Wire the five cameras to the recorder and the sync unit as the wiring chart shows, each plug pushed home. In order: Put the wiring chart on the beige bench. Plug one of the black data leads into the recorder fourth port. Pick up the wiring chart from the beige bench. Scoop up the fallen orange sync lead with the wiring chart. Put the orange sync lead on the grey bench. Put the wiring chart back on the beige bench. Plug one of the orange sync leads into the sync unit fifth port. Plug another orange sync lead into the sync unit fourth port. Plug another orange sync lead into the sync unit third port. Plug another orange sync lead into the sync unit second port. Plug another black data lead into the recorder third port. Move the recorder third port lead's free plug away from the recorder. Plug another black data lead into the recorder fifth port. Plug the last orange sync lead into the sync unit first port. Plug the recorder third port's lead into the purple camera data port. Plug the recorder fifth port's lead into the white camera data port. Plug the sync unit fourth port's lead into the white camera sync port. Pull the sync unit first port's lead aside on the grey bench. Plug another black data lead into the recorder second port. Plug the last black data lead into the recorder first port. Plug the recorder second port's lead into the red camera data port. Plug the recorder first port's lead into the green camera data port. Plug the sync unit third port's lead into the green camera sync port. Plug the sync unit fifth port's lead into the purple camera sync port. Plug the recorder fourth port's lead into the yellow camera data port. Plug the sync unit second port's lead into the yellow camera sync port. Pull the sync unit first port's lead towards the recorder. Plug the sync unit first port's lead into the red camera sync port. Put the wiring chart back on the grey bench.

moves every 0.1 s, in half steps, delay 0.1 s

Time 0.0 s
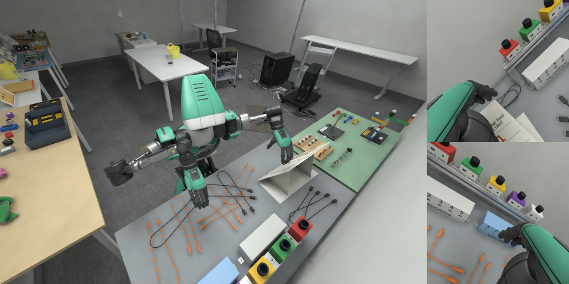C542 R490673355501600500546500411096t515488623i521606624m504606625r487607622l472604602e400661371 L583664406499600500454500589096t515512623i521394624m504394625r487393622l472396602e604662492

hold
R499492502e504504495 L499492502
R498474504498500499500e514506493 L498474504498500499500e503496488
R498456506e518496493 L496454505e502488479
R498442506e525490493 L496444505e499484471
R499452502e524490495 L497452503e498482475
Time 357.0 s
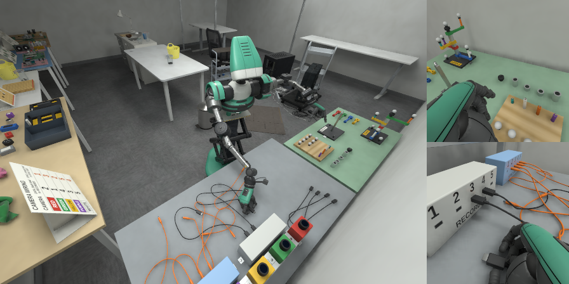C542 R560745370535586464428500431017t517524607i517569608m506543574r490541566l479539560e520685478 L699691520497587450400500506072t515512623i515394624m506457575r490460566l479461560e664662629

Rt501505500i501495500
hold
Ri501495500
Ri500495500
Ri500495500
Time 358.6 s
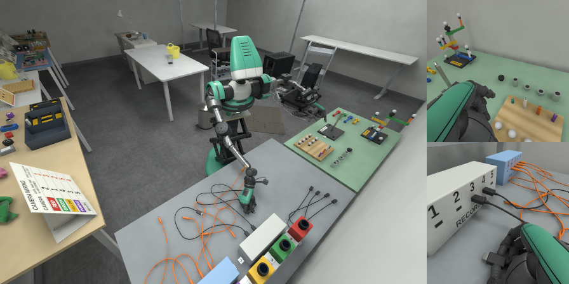C542 R560745370535586463428500431005t518532606i518560608m507543568r490540561l479540555e521685478 L699691520497587450400500506072t515512623i515394624m506457575r490460566l479461560e664662629

R497504501
Rm500500497r500501497l500501498
hold
hold
R500490500m500501498r499501498l500501499
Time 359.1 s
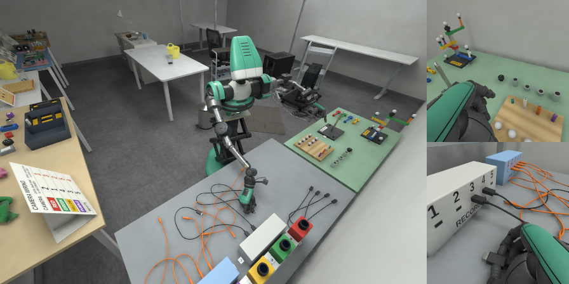C542 R560745370535586463428500431005t518532606i518561608m507543564r490541558l479540552e521685478 L699691520497587450400500506072t515512623i515394624m506457575r490460566l479461560e664662629

R500476500t500507496i502491495l500501499
R498458499t500506497i502491496
R497448501t499502498i501494497m500501500r500502499l500501499
R500436500t499501499i500495498
R502430501r500501500
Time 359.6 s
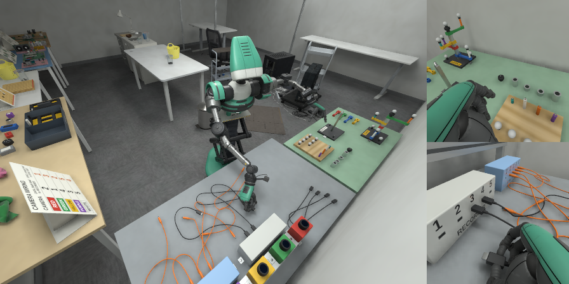C542 R559737370535586463428500431006t518532606i518561608m507545563r490543556l478542551e516685477 L699691520497587450400500506072t515512623i515394624m506457575r490460566l479461560e664662629

R502434501
R500448500
R500470500
hold
hold
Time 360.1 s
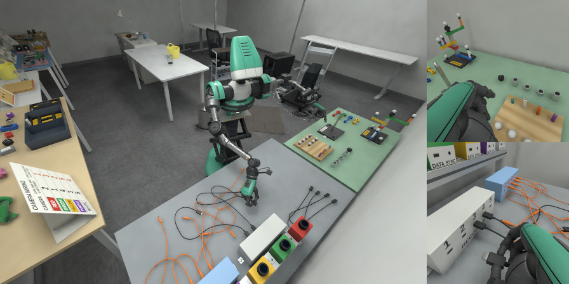C542 R560725370535586463428500431006t518532606i518561608m507545563r490543556l478542551e511682475 L699691520497587450400500506072t515512623i515394624m506457575r490460566l479461560e664662629

hold
hold
R491480511500492500500
R483458526500484500500
R472436538500474500500t500502498i501495497e400502501
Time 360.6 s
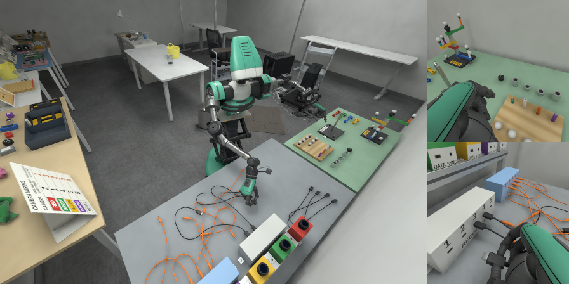C542 R559722371536586464430500429006t518532606i518561608m507545563r490543556l478542551e509683475 L699691520497587450400500506072t515512623i515394624m506457575r490460566l479461560e664662629

R469426550502468501500t500503498i501494496
R464418557502464501500t500504498i501493496
R466420564502462501500t500505498i502492496
R464422567502460501500t500506497i502491495
R466424573503460499500t500507496i502490495
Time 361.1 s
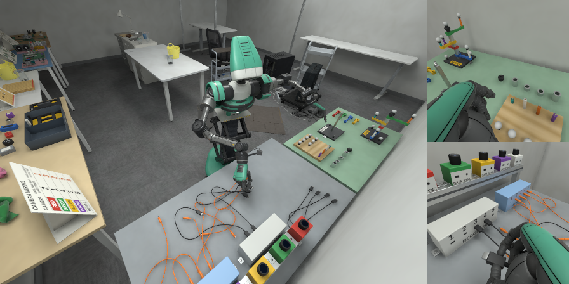C542 R551704385544586475452499412006t518532606i518560608m507545563r490543556l478542551e485682477 L699691520497587450400500506072t515512623i515394624m506457575r490460566l479461560e664662629

R468428578503462499500e413472529
R471434583503462499500t501509496i502488495
R476446592502460501500t500509496i502488494
R480458598502460501500
R488476603502460501500
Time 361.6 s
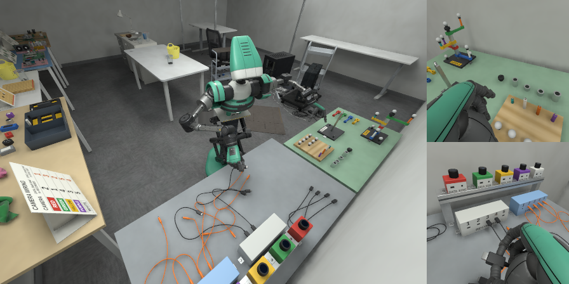C542 R544688406549587491482499402006t518532607i519560608m507545563r490543556l478542551e464676485 L699691520497587450400500506072t515512623i515394624m506457575r490460566l479461560e664662629

R498492605503460499500
R511512606503460499500
R519526603503462499500
R528540596502462501500
R535550590502460501500
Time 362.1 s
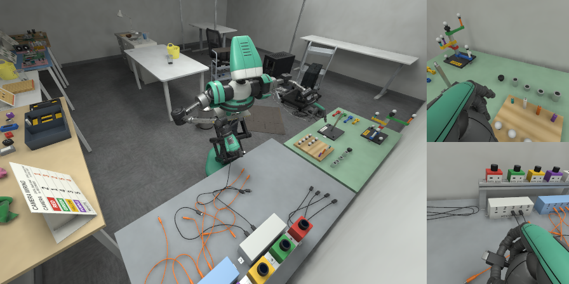C542 R546690432549587507514500401006t518532607i518560608m507545563r490543556l478542551e449671496 L699691520497587450400500506072t515512623i515394624m506457575r490460566l479461560e664662629

R540560583503460499500t501508496i502490495
R542566577503462499500t501509496i502489494
R541572569500462500500t501509495e502514501
R542576560500462500500t500506497i501491495
R539584553501462498500t500505497i501492496
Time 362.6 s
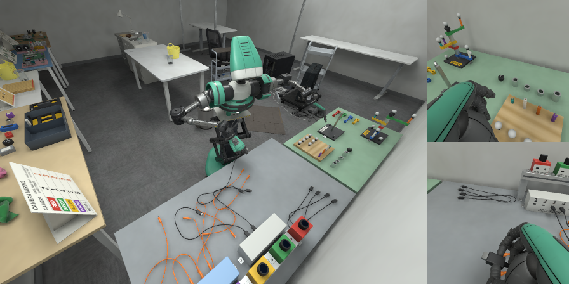C542 R556706451544587523546500411006t518532607i518560608m507545563r490543556l478542551e446672499 L699691520497587450400500506072t515512623i515394624m506457575r490460566l479461560e664662629

R538590546503464499500t500504498i502493497
R531596536500472500500
R524594527500480500500t500505498i502492496
R515582517500488500500t500506497i501491495
R507566509t500507496i501490494
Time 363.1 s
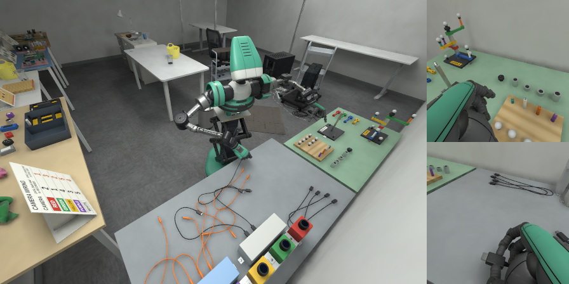C542 R563729461537587534567501425006t518532607i519560609m507545563r490543556l478542551e451682498 L699691520497587450400500506072t515512623i515394624m506457575r490460566l479461560e664662629

R502550505t500508496
R501536503t500505498i501492496
R501522503t500503498i501494496
hold
hold
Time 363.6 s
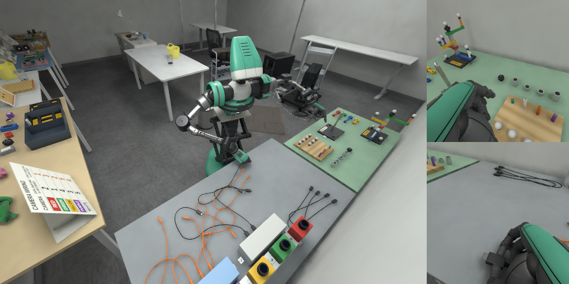C542 R564739462537587534568501426006t518531607i518560608m507545563r490543556l478542551e453687498 L699691520497587450400500506072t515512623i515394624m506457575r490460566l479461560e664662629

hold
hold
R500502500
R500508500
R500512500
R500512500
